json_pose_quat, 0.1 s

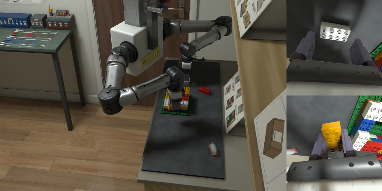R 426 -292 111, 1 -1 -100, -71 71 -1, 30. L 300 68 60, 0 0 -100, 44 -90 0, 77. Base. Camera 1079 -1455 1119, -48 66 -58, 82 57 -3
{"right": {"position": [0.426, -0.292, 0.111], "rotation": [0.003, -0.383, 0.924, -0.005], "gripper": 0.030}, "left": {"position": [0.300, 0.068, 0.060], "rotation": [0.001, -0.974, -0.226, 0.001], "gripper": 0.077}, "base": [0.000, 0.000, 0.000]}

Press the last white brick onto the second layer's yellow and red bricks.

{"right": {"position": [0.383, -0.251, 0.109], "rotation": [0.002, -0.264, 0.965, 0.001], "gripper": 0.021}, "left": {"position": [0.301, 0.068, 0.059]}}
